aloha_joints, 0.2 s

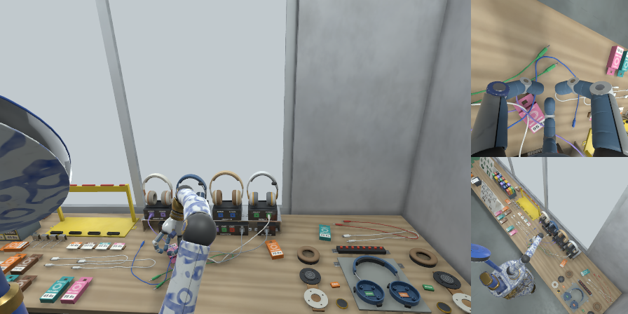R joints 30 36 55 82 -3 86 -51, 476 129 101, -33 34 -88, 32 92 23, 21, tips 0 -18 133, 16 9 133, -16 10 133. Torso joints 325. Base. Camera -312 -239 784, 94 8 -33, 7 -100 -4
[0.525, 0.627, 0.953, 1.437, -0.047, 1.508, -0.899, 0.15, 0.000, -0.018, 0.133, 0.016, 0.009, 0.133, -0.016, 0.010, 0.133, 0.325, 0.000, 0.000, 0.000]

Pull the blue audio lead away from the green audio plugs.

[0.569, 0.644, 1.001, 1.528, -0.123, 1.502, -1.033, 0.15, 0.000, -0.018, 0.133, 0.016, 0.009, 0.132, -0.016, 0.010, 0.133, 0.325, 0.000, 0.000, 0.000]
